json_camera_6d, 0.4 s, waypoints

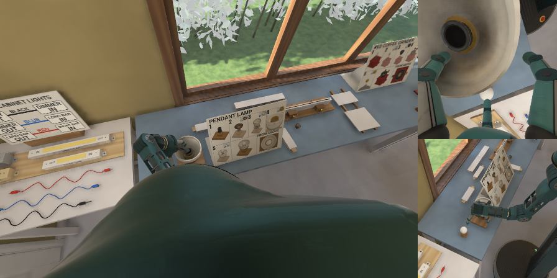R -184 83 837, 0 46 89, -72 62 -32, 144, tips 0 -82 151, 69 40 153, -69 40 153. Base. Camera 1710, 0 -46 -89
{"arm": {"position": [-0.184, 0.083, 0.837], "rotation": [0.695, 0.637, -0.333, -0.719, 0.616, -0.322], "gripper": 0.144, "thumb": [0.000, -0.082, 0.151], "index": [0.069, 0.040, 0.153], "middle": [-0.069, 0.040, 0.153]}, "base": [0.000, 0.000, 0.000]}

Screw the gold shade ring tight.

{"arm": {"position": [-0.182, 0.052, 0.779], "rotation": [0.741, 0.597, -0.308, -0.672, 0.658, -0.341], "gripper": 0.143, "thumb": [0.000, -0.079, 0.153], "index": [0.069, 0.039, 0.153], "middle": [-0.069, 0.039, 0.153]}, "base": [0.000, 0.000, 0.000]}
